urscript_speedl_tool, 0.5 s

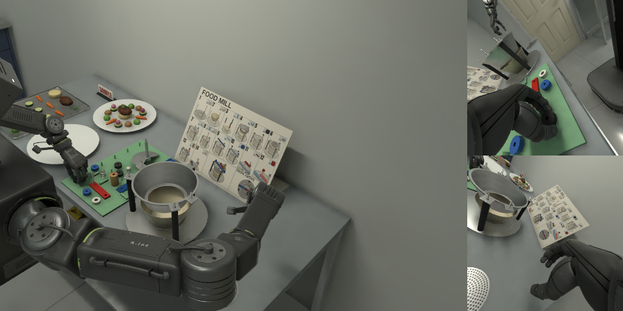R 97 851 825, 0 100 0, 2 0 100, 40, tips 13 14 105, 20 66 105, 5 66 105, -8 34 55, -18 33 50. L -505 1039 1194, 0 100 0, -85 0 52, 24, tips 13 -20 104, 20 -56 105, 5 -56 106, -9 -34 56, -18 -33 50. Base. Camera 1063, 3 60 80, 100 -5 0

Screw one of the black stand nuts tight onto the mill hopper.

speedl(in_tool([0.000, 0.000, 0.000, 0.00, 0.00, 0.00]), a=5) # right
rq_move(130) # right
set_thumb([0.000, 0.000, 0.000]) # right
set_index([0.000, 0.000, 0.000]) # right
set_middle([0.000, 0.000, 0.000]) # right
set_ring([0.000, 0.000, 0.000]) # right
set_little([0.000, 0.000, 0.000]) # right
speedl(in_tool([0.000, 0.000, 0.000, 0.00, 0.00, 0.00]), a=5) # left
rq_move(232) # left
set_thumb([0.002, -0.012, -0.004]) # left
set_index([-0.002, 0.001, -0.001]) # left
set_middle([0.000, 0.005, -0.003]) # left
set_ring([0.000, 0.000, -0.004]) # left
set_little([-0.001, 0.000, -0.004]) # left
set_base([0.000, 0.000, 0.000])
